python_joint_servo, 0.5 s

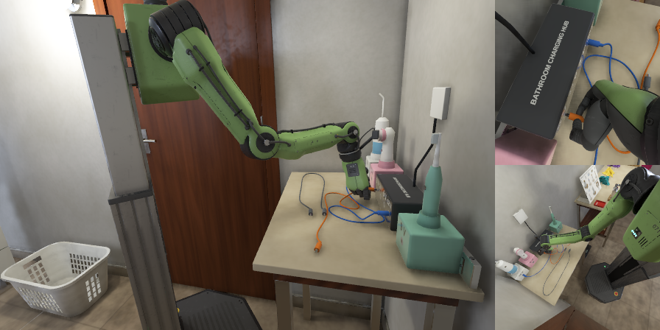R joints 24 10 69 -81 143, 599 -278 29, 66 20 -72, -53 -55 -65, 1, tips 17 34 107, 18 56 109, 6 44 67, -10 42 59. Torso joints 814. Base. Camera -54 -830 373, 37 89 -27, 91 -40 -9
arm.servo_j([0.422, 0.170, 1.209, -1.416, 2.504])
arm.gripper.move(0.001)
arm.move_thumb(0.017, 0.034, 0.107)
arm.move_index(0.018, 0.056, 0.109)
arm.move_middle(0.006, 0.044, 0.067)
arm.move_ring(-0.010, 0.042, 0.059)
torso.move(0.814)
base.move(0.000, 0.000, 0.000)

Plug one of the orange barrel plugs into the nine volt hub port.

arm.servo_j([0.437, 0.174, 1.184, -1.407, 2.502])
arm.gripper.move(0.000)
arm.move_thumb(0.018, 0.039, 0.104)
arm.move_index(0.019, 0.049, 0.106)
arm.move_middle(0.006, 0.045, 0.064)
arm.move_ring(-0.010, 0.043, 0.057)
